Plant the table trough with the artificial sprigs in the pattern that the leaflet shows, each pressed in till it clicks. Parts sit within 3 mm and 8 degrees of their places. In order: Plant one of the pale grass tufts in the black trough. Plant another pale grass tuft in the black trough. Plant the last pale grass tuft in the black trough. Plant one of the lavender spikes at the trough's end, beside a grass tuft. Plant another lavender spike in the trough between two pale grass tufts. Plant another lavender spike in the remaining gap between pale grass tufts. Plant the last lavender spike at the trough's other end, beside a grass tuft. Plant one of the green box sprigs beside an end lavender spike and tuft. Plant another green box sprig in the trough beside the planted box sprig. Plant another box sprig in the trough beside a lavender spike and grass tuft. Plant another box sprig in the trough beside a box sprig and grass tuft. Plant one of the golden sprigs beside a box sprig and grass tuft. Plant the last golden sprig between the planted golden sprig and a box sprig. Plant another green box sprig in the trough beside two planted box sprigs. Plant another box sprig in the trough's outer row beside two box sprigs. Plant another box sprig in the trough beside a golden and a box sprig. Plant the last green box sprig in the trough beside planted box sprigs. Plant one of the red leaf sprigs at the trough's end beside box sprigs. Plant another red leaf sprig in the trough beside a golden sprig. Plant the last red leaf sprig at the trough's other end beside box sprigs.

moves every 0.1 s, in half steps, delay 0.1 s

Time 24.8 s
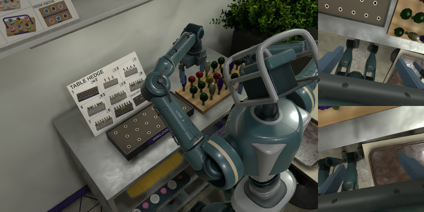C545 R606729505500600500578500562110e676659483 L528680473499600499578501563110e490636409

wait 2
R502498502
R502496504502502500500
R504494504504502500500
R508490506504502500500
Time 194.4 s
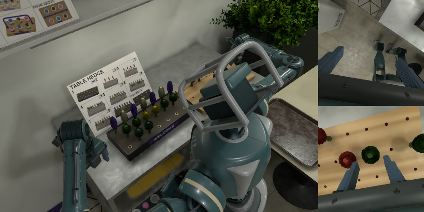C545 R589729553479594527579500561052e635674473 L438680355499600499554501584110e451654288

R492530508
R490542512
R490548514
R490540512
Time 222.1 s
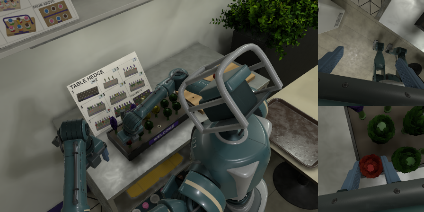C545 R451736432478594527576500565042e513681473 L438680355499600499554501584110e451654288

R502520500
R502508500
R502494500
R502492500
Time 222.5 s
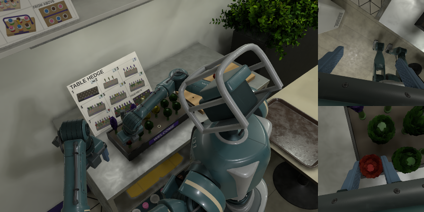C545 R451736432478594527576500564042e513682472 L437680355500600499554501584110e451655288

hold
hold
hold
R500492500500500500510
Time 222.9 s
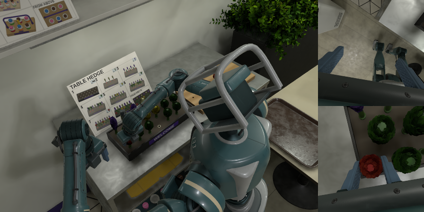C545 R451736432478594527576500565042e513682473 L437680355500600499554501584110e451654288

hold
hold
hold
R500498500
R502482502
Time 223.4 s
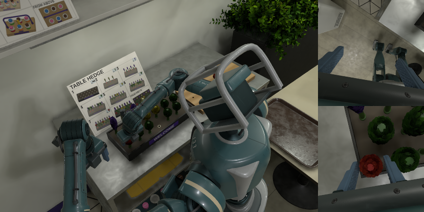C545 R451735432478594527576500565052e513681473 L438680355500600499554501584110e451654288

R506464504
R512444514
R522436528e524462528
R542444554e544464546
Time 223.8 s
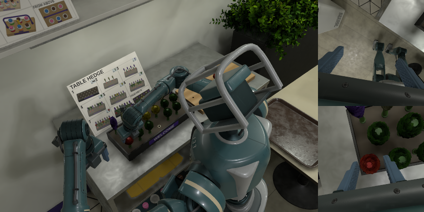C545 R453726433477594526576500565052e516676476 L437680355500600499554501584110e451654288

R558466570
R564486580500502498500
R566494582
R568500582
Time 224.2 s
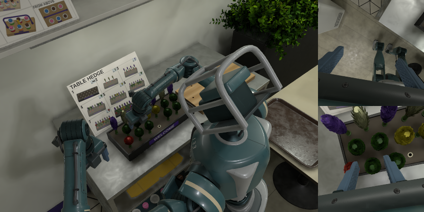C545 R464720446477594526577500564052e527673486 L438680355500600499554501584110e451655288

R566500580e594500552
R568500580e598496544
R568500582500502498500
R568502582
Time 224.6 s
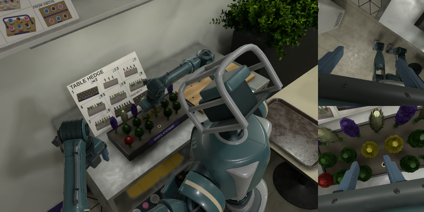C545 R481720466478594526577500564052e553674499 L438680355500600499554501584110e451654288

R568500582
R568500582
R568500582502502500500
R568500582
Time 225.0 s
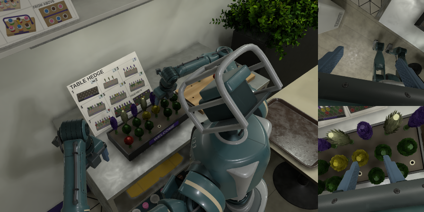C545 R495720484478594526577500564052e577676502 L438680355500600499554501584110e451655288

R568500582
R568500582500502498500
R568502582
R568508582
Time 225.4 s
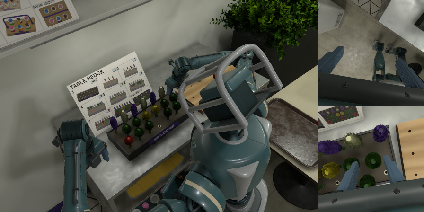C545 R508720499479594527578500563052e593677500 L438680355500600499554501584110e451655288

R568516580
R568518580
R566518578500502500500
R566518580
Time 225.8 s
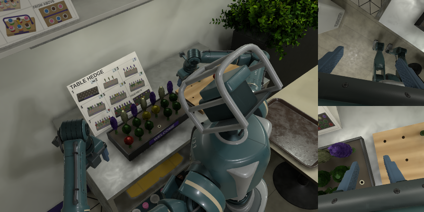C545 R525723519479594527578500563052e612678493 L438680355500600499554501584110e451655288

R568520580
R568520582
R566518578
R560516570
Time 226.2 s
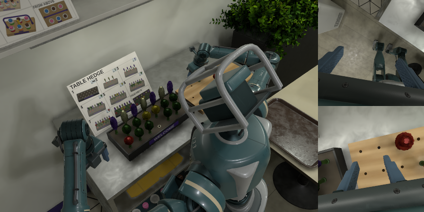C545 R538727534479594527578500562052e618678489 L438680355500600499554501584110e451655288

R552514560502502498500
R540512548
R526508532500502500500
R512504516
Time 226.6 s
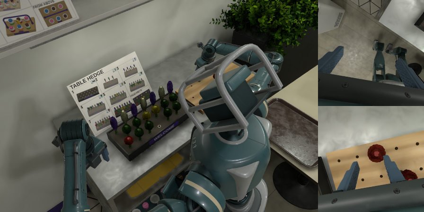C545 R550730548479594527579500561052e620677487 L438680355500600499554501584110e451655288

hold
hold
hold
R496516502
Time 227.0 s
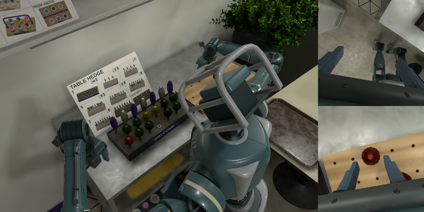C545 R551730550479594527579500561052e620677487 L438680355500600499554501584110e451655288

R494530506
R492540510
R490544512
R492538510
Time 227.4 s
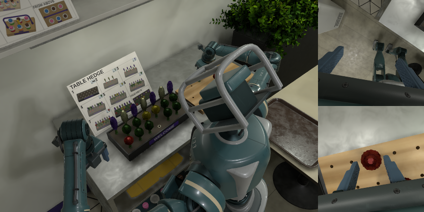C545 R549737551479594527579500561052e619678489 L438680355500600499554501584110e451654288

R494524506
R498512504
hold
hold
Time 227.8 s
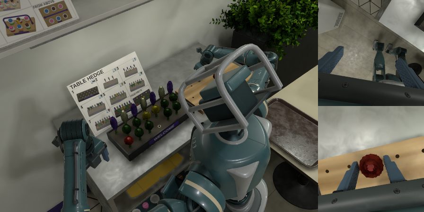C545 R548742553479594527579500561052e616678490 L438680355500600499554501584110e451654288

hold
R500500500500498500460
R500500500500498500460
R500500500500500500460
R500500500500502500490
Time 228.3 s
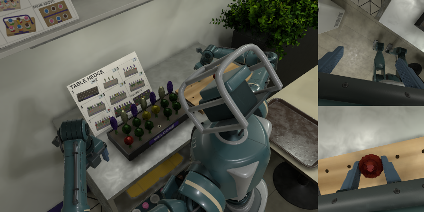C545 R548742553479594527579500562042e616678490 L438680355500600499554501584110e451654288

R500490500500500500490
R500472500500500500490
R496450494
R488434482
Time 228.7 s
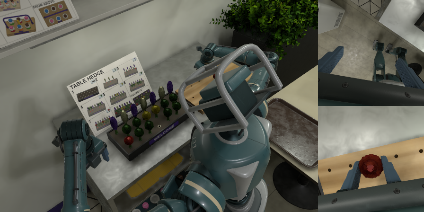C545 R548736552479594527579500561042e617678490 L438680355500600499554501584110e451654288

R472436460
R454448434
R444460418500498500500
R440464412
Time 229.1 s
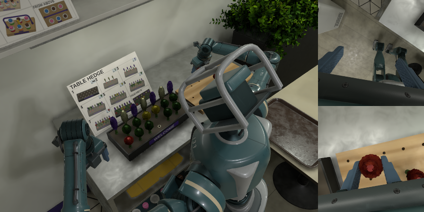C545 R541725541479594528579499561042e617677489 L438680355500600499554501584110e451654288

R442464414
R440466414498498500500
R440466414
R440464412
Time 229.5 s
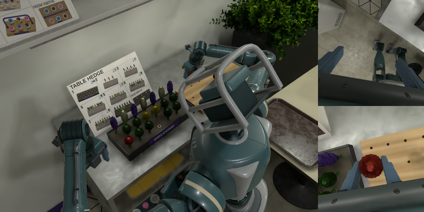C545 R528717522479594527578499562042e613678492 L438680355500600499554501584110e451654288

R440464412500498500500
R440466412e434492526 Le500500500
R440470412498498502500
R440474410
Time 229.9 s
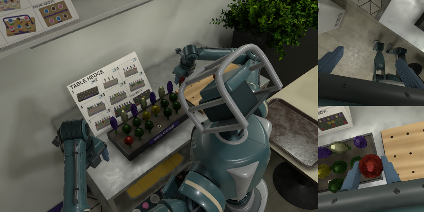C545 R515710504479594527578499563042e600677498 L438680355500600499554501584110e451654288

R440486408
R438496408500498500500
R436502406
R436506406
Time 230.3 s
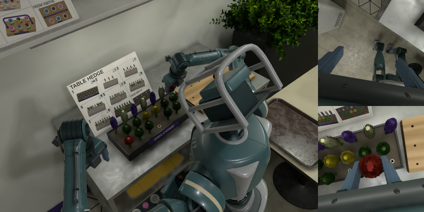C545 R500707481478594527577499564042e574676502 L438680355499600499554501584110e451654288

R444524414498498500500e402500492
R452554428e420512488
R462574444e442524490
R474578458
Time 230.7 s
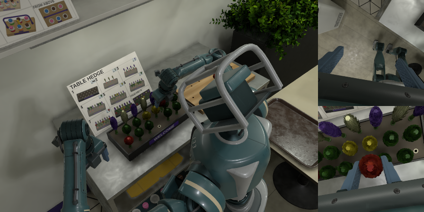C545 R490715466479594526577499564042e559676501 L438680355499600499554501584110e451654288

R484568472500498502500
R492550488
R498530496
R500512500
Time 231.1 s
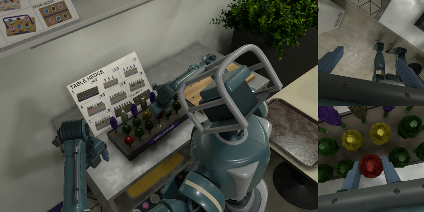C545 R487728461478594526576500565042e552683499 L438680355500600499554501584110e451655288

R500504500
hold
hold
R502502498
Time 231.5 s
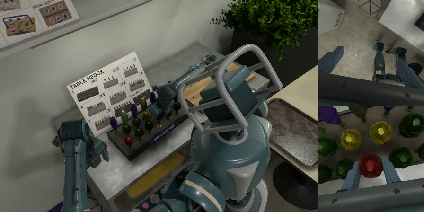C545 R487729461478594526576500565042e552684499 L438680355500600499554501584110e451655288

R502506498
R500516502
R498522504
R500516504
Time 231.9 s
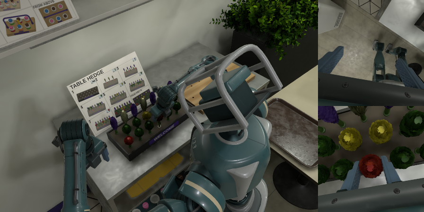C545 R487732462478594526576500565042e553685499 L438680355500600499554501584110e451655288

hold
R500500500
hold
R500502500
R500512498
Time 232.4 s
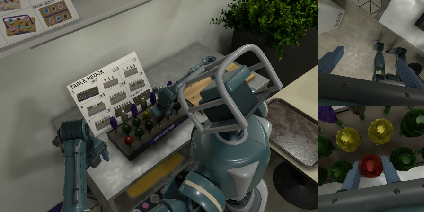C545 R487733462478594526576500565042e553686499 L438680355500600499554501584110e451655288

R500522498
R500528498
R502528500
R502524500
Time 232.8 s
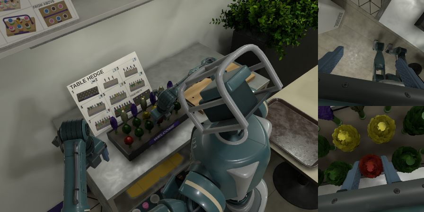C545 R487736462477594527576500565042e553687499 L438679355499600499554501584110e451655288

R502520500
R502508498
R502496498
R502492498
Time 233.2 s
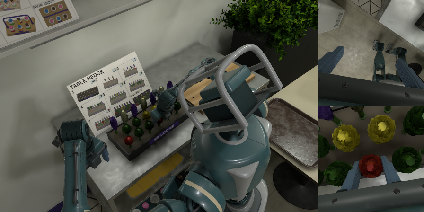C545 R487737462478594527576500565042e553688499 L437680355500600499554501584110e451655288

hold
hold
hold
R502492498498500500510
hold
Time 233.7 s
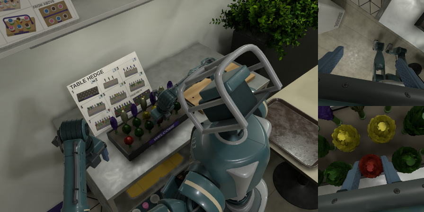C545 R487737462478594527576500565042e553688499 L437680355500600499554501584110e451655288

hold
hold
R500498502
R500482502
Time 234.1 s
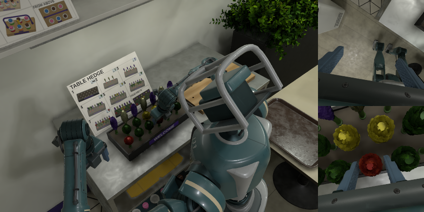C545 R487735461478594526576500565052e553687499 L438680355500600499554501584110e451655288

R504464504
R514444512e516468506
R526434524e530462508
R548444546e566470514
